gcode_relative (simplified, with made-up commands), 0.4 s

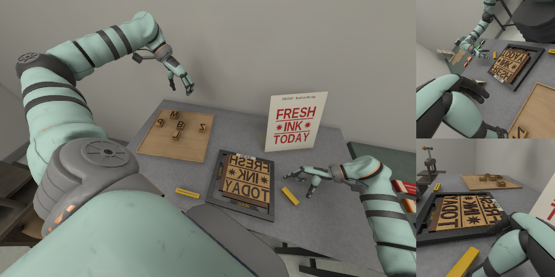R 415 -113 937, -61 17 -77, 27 96 -1, 56, tips 13 -7 104, 13 86 105, 5 37 63. L 401 417 1167, 0 0 -100, -16 99 0, 54, tips 13 -6 105, 18 -73 106, 4 -73 105. Base. Head 35 50. Camera 74 46 1472, 49 37 -79, 58 -81 -2

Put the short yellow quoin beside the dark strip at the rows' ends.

T1 G91 G1 X8.8 Y-18.2 Z-4.6 A1.4 B4.7 C-8.4 S55.7
T2 G91 G1 X0.0 Y0.0 Z0.0 A0.0 B0.0 C0.0 S53.8
